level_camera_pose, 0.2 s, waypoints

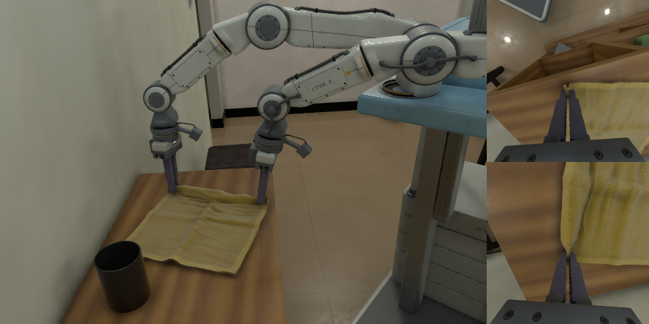R -221 510 865, -2 100 -5, -33 -5 -94, 5. L 5 508 786, -17 98 4, -22 1 -97, 4. Camera 1363, -3 46 89, 100 7 0
R445628466498600495467495406005 L501627446483598504478501403004

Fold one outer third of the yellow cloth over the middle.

R443619459499600496468496405004 L499619440483598505472500404004
